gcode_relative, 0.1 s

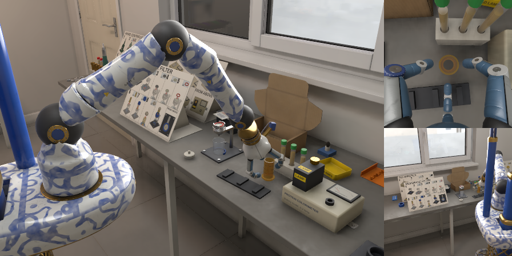R 675 19 57, 48 14 -87, -17 -96 -25, 64, tips 0 -40 142, 35 20 142, -35 20 142. Base. Camera 96 -842 689, 31 85 -43, 93 -36 -3

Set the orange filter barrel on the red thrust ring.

G91 G1 X0.0 Y0.0 Z0.0 A0.0 B0.0 C0.0 S62.9
M100 (thumb) 0.0 0.0 2.5
M100 (index) -2.5 -1.5 1.5
